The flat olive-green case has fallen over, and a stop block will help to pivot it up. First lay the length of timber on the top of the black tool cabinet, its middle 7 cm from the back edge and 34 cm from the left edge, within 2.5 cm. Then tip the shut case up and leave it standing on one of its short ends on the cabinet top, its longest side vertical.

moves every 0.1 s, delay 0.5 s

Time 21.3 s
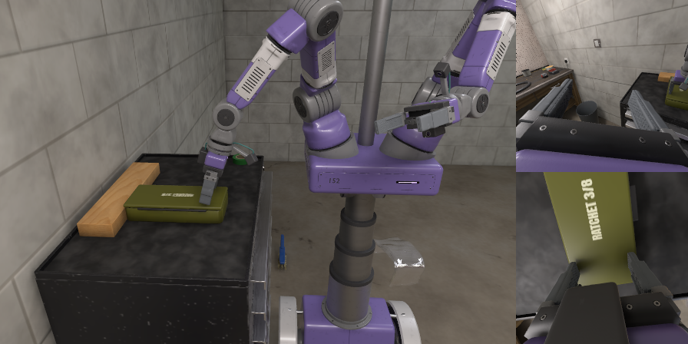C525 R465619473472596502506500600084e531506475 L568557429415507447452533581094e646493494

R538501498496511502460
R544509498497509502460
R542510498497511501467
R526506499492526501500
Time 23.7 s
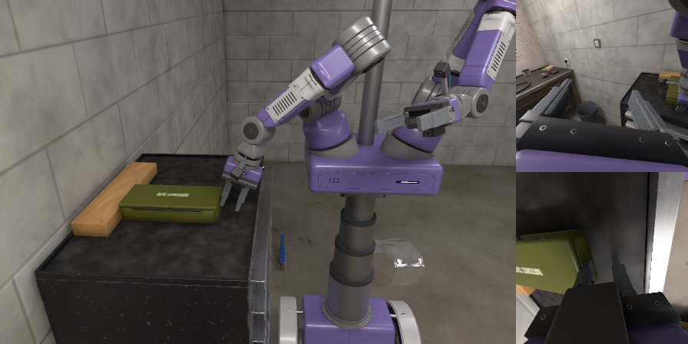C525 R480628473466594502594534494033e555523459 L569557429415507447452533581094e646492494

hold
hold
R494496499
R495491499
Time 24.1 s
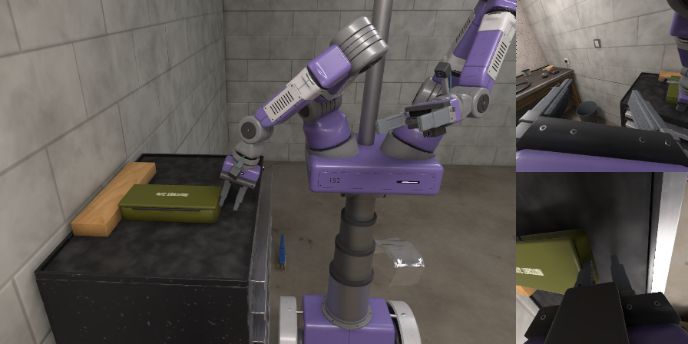C525 R479628473467594502594533494030e553523459 L569557429415507447452533581094e646492494

R494484499500500503500
R493478499
R492472499
R490468498500499503500e517495508
R486465499500499504500
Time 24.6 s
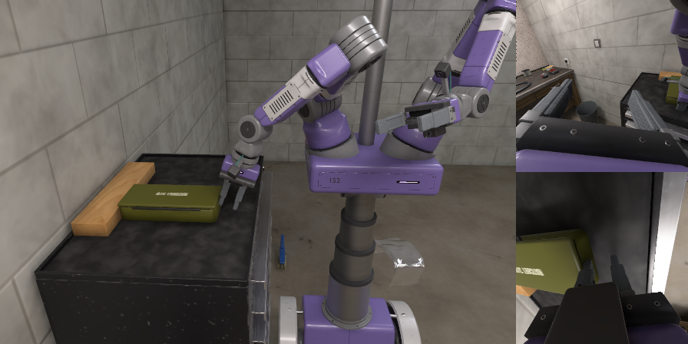C525 R479627473467594502594533494030e553522459 L569557429415507447452533581094e646492494

R483463499501500505500
R479463499501500506500
R476464499500499506500
R474465499500499507500
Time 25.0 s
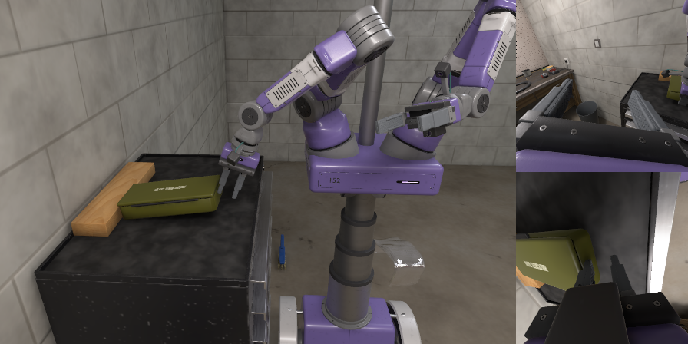C525 R478617473466594502594534494030e557518463 L569557429415507447452533581094e646492494

R471467499501500507500
R469470499501500507500
R467473500500499506500
R465475500500499506500
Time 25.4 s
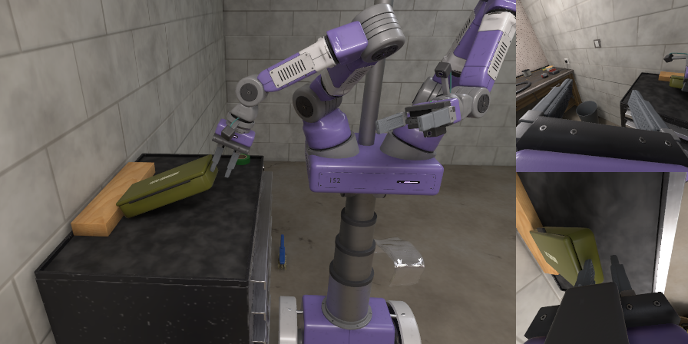C525 R473600474461592503592539494030e564517466 L569557429415507447452533581094e646492494

R463477501501499507500
R461480500501499507500
R460482499500499507500
R461485499500499507500
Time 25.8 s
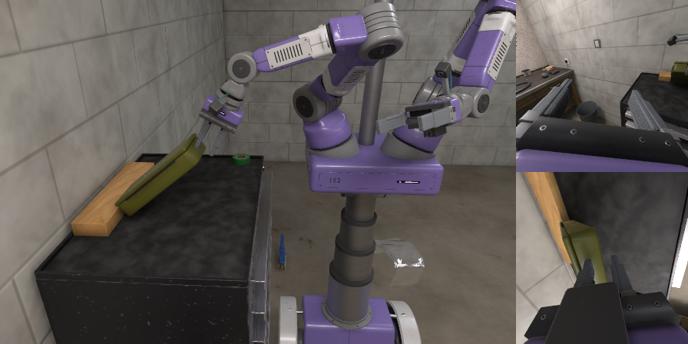C525 R464585474452588503588548494031e564516467 L569557429415507447452533581094e646492494

R462489500500499507500
R465493499500499506500
R469496499500499504500e478500499
R474498498500499503500
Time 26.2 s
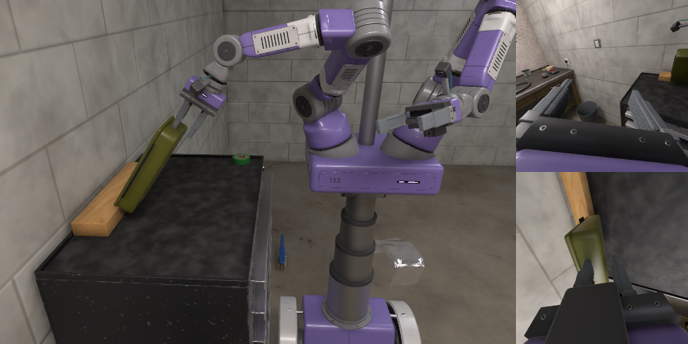C525 R452574475444583504583556494033e558515466 L569557429415507447452533581094e646492494

R478500498500499502500
R483502498500498502500
R487504498
R493505497
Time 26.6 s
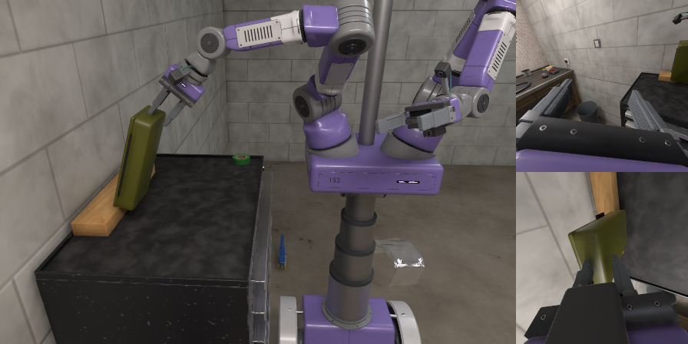C525 R436566476434575505575566495034e549514465 L569557429415507447452533581094e646492494

hold
hold
R499506497
hold
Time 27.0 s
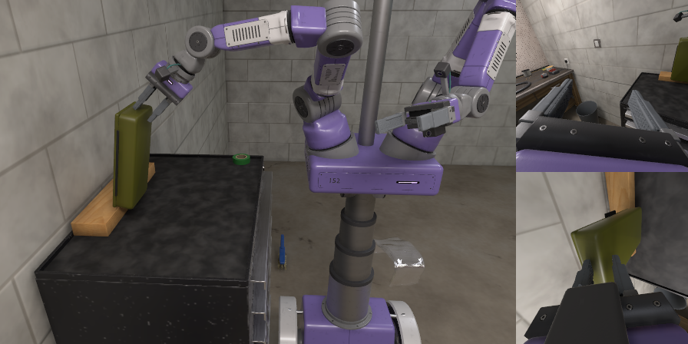C525 R428563477430571505571571496035e543514465 L569557429415507447452533581094e646493494

R497503497
R496499497499500498540
R496499498499500499540
R498500499500499500540
R500500500500499500540
R501500500500500499532
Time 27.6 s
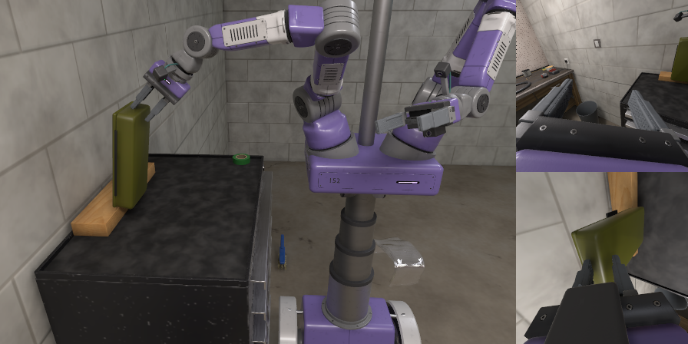C525 R427563477429571505571571496035e542514465 L569557429415507447452533581094e646493494

hold
R499501499500500500500
hold
R500501500500500499500
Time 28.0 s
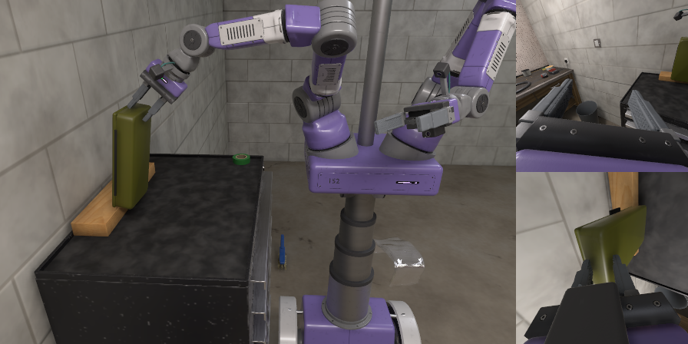C525 R425563476430571504571570496044e541514466 L568557429415507447452533581094e646493495

R499505500499500493500
R497510500499500487500
R496512500499500483500
R497512500499499483500
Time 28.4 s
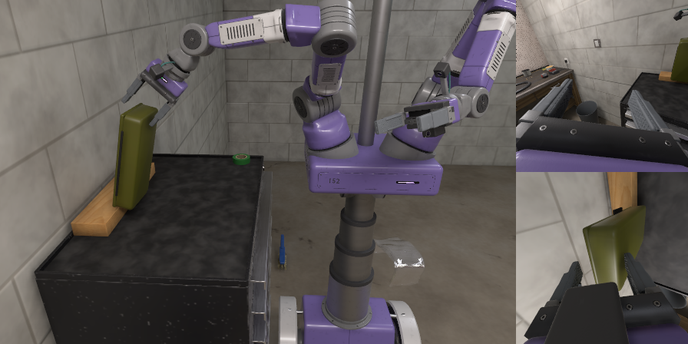C525 R426563476431572504572569496076e541514466 L568557429415507447452533581094e646493495

R498511500499499483500
R498511500499500483500
R497511500498500483500
R497511500498500485500
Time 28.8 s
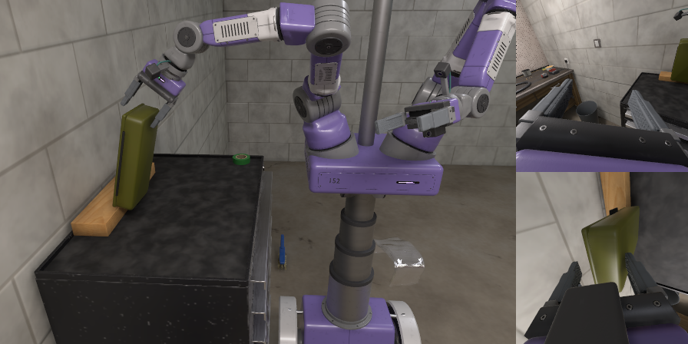C525 R426564476436577504577564495076e536514466 L569557429415507447452533581094e646493495

R497512501499500491500
R497514501
R498510500
R499503500500500500500
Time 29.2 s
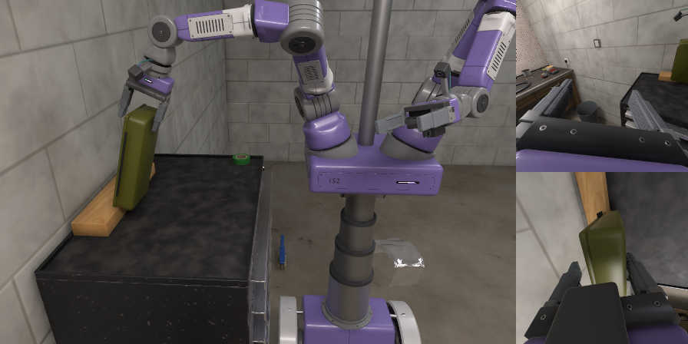C525 R425569476461592503592539495076e522513470 L569557429415507447452533581094e646493495

R499500500
R499500500500500500460
R500500500500500500460
R500500500500500500460
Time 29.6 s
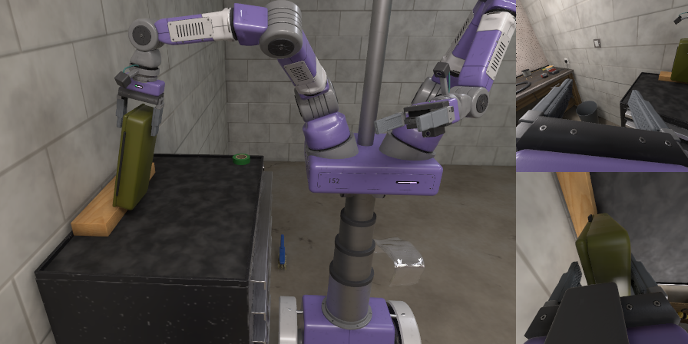C525 R423575476476597501597524494076e513515472 L568557429415507447452533581094e646493495

hold
R499500500500500500460
R500500500500500500490
R500500500500500500490
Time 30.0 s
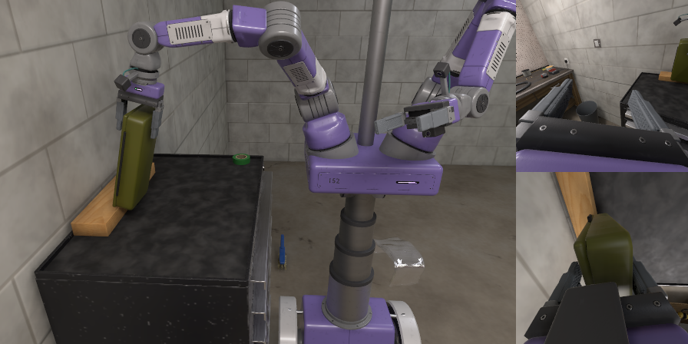C525 R423576476476597501597524494076e512516472 L568557429415507447452533581094e646493494

R500500500500500500490
hold
hold
hold
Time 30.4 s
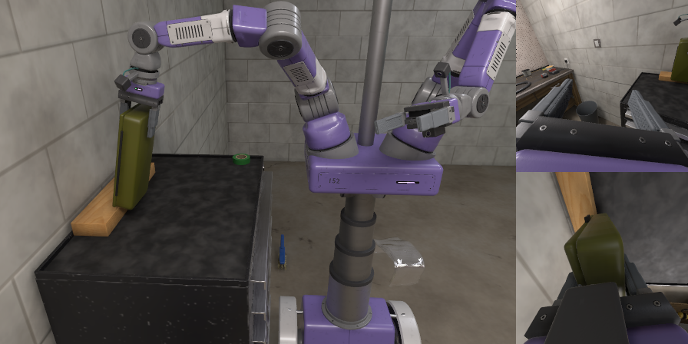C525 R423576476476597502597524494058e512516472 L569557429415507447452533581094e646493494

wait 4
R503501499500500493500
R506502499499500487500
R507510500499500484500e475511506
R507518500499500484500
R504516500499500491500
R502509500
R501504500
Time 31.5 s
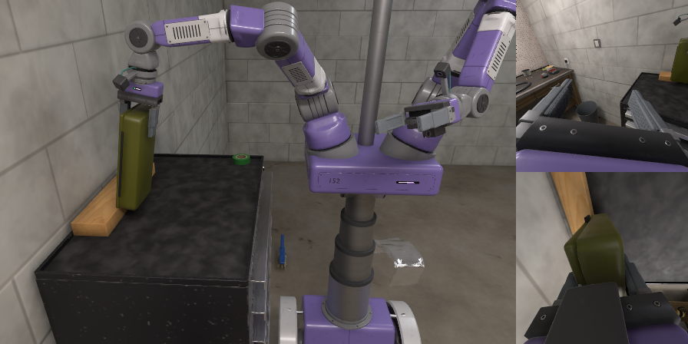C525 R424576476482598501598518494058e511516473 L569557429415507447452533581094e646493494

R501501500500500500529
R500501500
hold
hold
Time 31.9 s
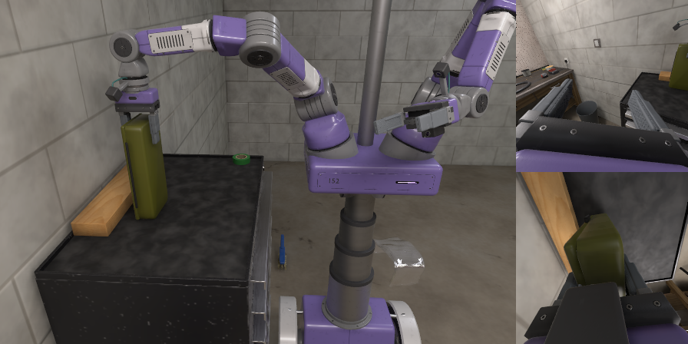C525 R426583476500600500600500494058e502521475 L568557429415507447452533581094e646493494

hold
hold
hold
hold
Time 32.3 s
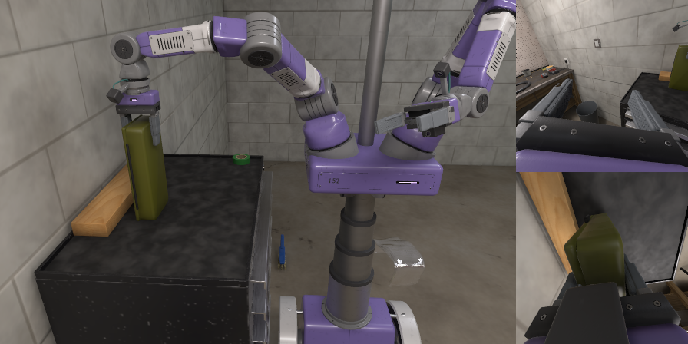C525 R426583476500600500600500494058e501521475 L568557429415507447452533581094e646493494

R500479500500500503500
R500459500501500506507
R504453500501500511500e524479502
R509457500501500514500e535479497
R519465499501500514500e546480494
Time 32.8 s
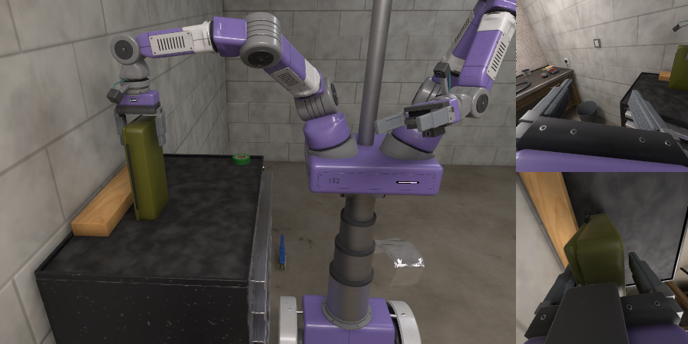C525 R426583476500600500600500494087e501521475 L568557429415507447452533581094e646493494

R529473498501500512500e554484492
R536478498501500511500
R535481498501500511500
R522488499
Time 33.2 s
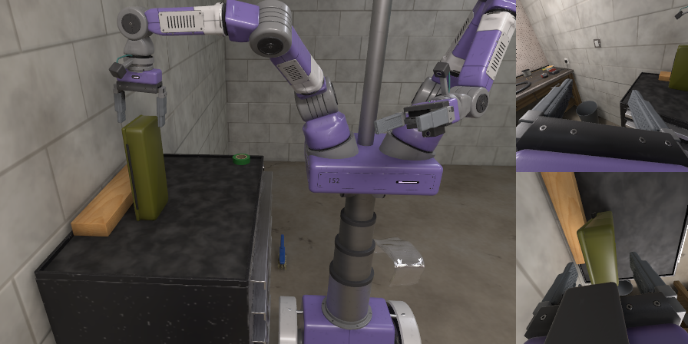C525 R427567476488599501599513494094e507515476 L568557429415507447452533581094e646493494

R507496500501500502500
hold
hold
hold
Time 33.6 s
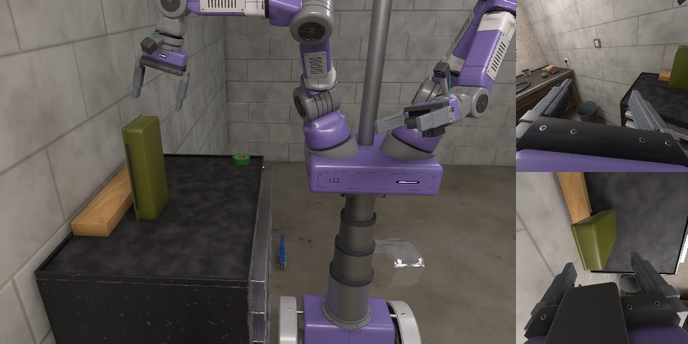C525 R440555475469595501595531494094e530508473 L568557429415507447452533581094e646492494

hold
R501500499
R500501499
hold
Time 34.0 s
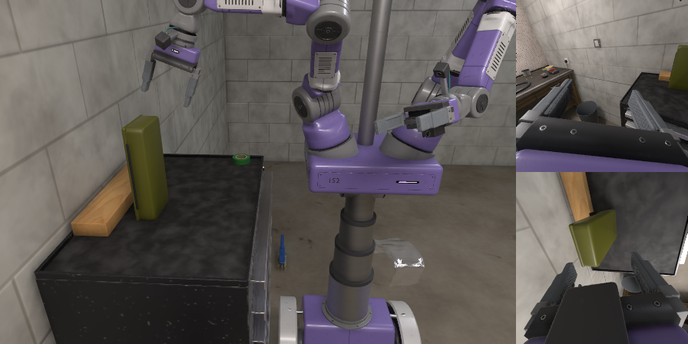C525 R444553475465594502593535494094e539507472 L568557429415507447452533581094e646492494

hold
hold
hold
hold
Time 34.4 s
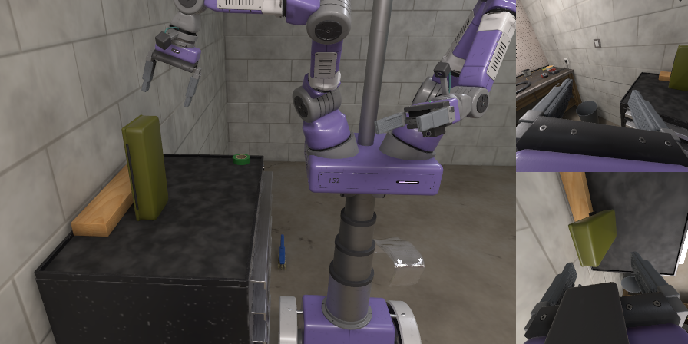C525 R444553475465594502594535494094e539507472 L568557429415507447452533581094e646492494

hold
hold
hold
hold
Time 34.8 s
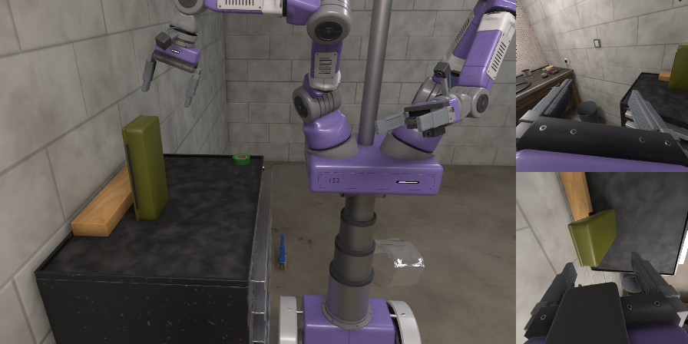C525 R444553475465594502594535494094e539507472 L569557429415507447452533581094e646492494

hold
hold
hold
hold
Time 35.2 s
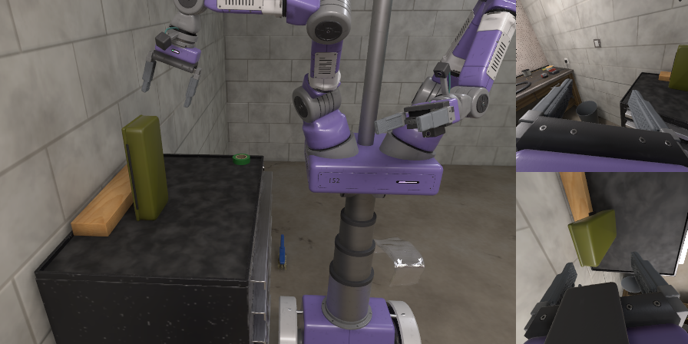C525 R444553475465594502594535494094e539507472 L568557429415507447452533581094e646492494

hold
hold
hold
hold
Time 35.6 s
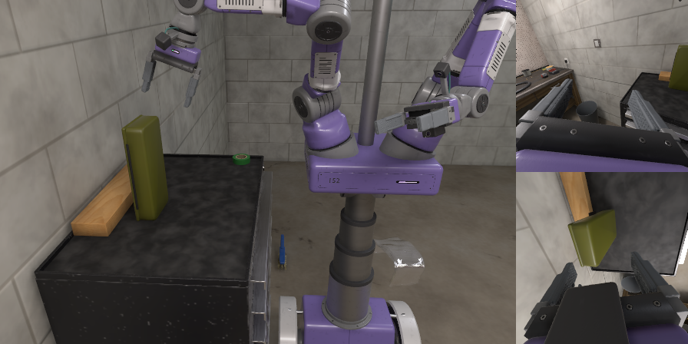C525 R444553475465594502594535494094e539507472 L568557429415507447452533581094e646492494

done
